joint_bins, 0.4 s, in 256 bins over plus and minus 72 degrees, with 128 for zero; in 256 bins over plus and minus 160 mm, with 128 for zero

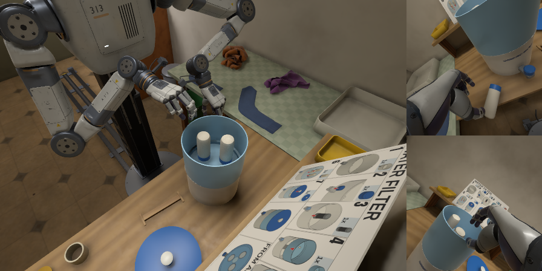R joints 13 14 -65 136 -40 -84 48, 406 20 320, 56 10 -82, 81 15 57, 34, tips 15 22 124, 24 72 126, 6 71 125, -10 40 66, -21 40 59. L joints 42 63 -97 137 -1 -73 100, 341 197 146, 0 -8 -100, -100 -9 0, 39, tips 15 -10 125, 15 -84 125, 7 -43 74, -10 -40 66, -21 -39 59. Torso joints 865. Base. Camera 803 -268 781, -49 44 -75, 68 73 -2

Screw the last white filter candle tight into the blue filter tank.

128 128 128 128 128 128 128 90 128 128 128 128 128 128 128 128 128 128 128 128 128 128 128 110 110 135 117 125 91 171 103 128 128 128 128 128 128 128 128 128 128 128 128 128 128 128 128 128 128 128
